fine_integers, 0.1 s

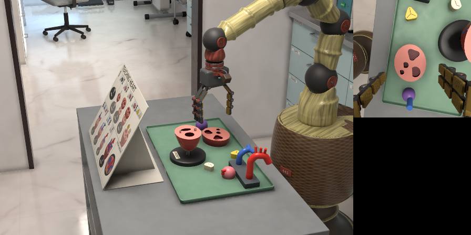R 563 -52 103, 1 3 -100, 99 -15 0, 114. Base. Camera 1688 1173 870, -56 -71 -42, -79 62 -1
56338,-5239,10312,-23752,-20323,-321,11399,0,0,0

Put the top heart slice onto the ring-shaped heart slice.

56079,-5237,9922,-23724,-20472,-78,11400,2,9,6
